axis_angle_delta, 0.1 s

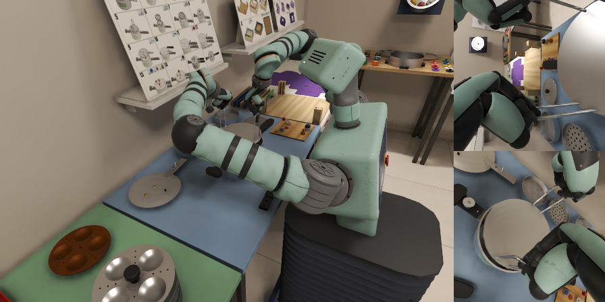R 378 -65 259, -36 8 -93, 90 -23 -37, 0, tips 17 37 68, 14 40 105, 5 37 63. L 537 -77 258, 44 -33 -84, 52 85 -6, 0, tips 18 -37 67, 14 -40 105, 5 -37 63. Base. Camera 29 708 685, 44 -70 -56, -86 -50 -5

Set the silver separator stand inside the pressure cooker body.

right position: 0.1 -0.5 0.0; rotation: -0.68 0.01 -0.73 2.1; thumb: 0.1 0.1 0.1; index: 0.0 -0.1 -0.1; middle: 0.0 0.0 0.0
left position: 0.1 -0.5 0.0; rotation: -0.64 -0.74 0.23 0.2; thumb: 0.0 0.0 0.1; index: -0.1 0.0 0.0; middle: 0.0 0.0 0.0
base: 0.0 0.0 0.0
